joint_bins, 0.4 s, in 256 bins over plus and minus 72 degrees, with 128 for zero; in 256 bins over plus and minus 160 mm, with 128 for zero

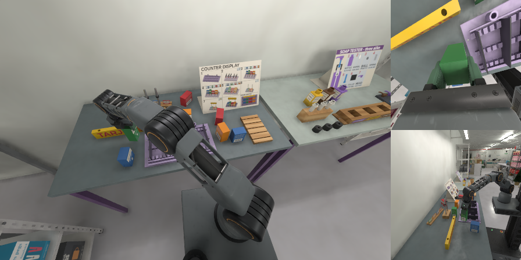R joints -47 50 59 -8 66 59, 494 433 167, 16 -2 -99, -14 -99 -1, 45. Torso joints 549. Base. Camera 14 158 709, 61 -8 -79, -13 -99 0

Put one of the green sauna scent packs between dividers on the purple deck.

137 108 150 125 134 182 109 128 128 128 128
